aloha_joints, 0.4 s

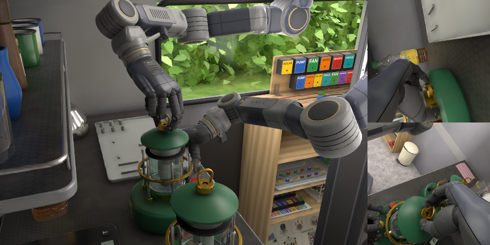R joints 11 88 -73 37 111 -93 -80, 582 -46 228, 0 -1 -100, -31 95 -1, 19, tips 15 30 124, 24 63 125, 6 64 125, -10 41 63, -21 40 57. L joints -14 58 -92 68 -5 -83 34, 534 -93 62, 60 58 -56, -71 71 -3, 36, tips 11 -11 123, 13 -80 125, 6 -43 73, -9 -41 65, -21 -39 58. Torso joints 645. Base. Camera 858 524 503, -45 -80 -40, -87 50 0
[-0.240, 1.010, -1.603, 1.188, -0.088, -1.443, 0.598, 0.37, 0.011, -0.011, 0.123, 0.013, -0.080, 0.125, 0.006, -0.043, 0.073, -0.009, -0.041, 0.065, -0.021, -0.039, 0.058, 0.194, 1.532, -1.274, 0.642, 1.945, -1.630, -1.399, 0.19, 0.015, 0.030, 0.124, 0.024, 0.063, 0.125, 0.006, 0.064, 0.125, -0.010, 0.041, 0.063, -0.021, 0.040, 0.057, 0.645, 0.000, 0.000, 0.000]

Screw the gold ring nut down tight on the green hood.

[-0.237, 1.004, -1.603, 1.176, -0.065, -1.423, 0.589, 0.40, 0.015, -0.011, 0.124, 0.015, -0.083, 0.125, 0.006, -0.043, 0.073, -0.010, -0.041, 0.065, -0.021, -0.039, 0.058, 0.468, 1.534, -1.395, 1.189, 1.750, -1.144, -0.469, 0.03, 0.017, 0.046, 0.119, 0.023, 0.057, 0.123, 0.006, 0.057, 0.122, -0.010, 0.041, 0.059, -0.021, 0.040, 0.054, 0.642, 0.000, 0.000, 0.000]
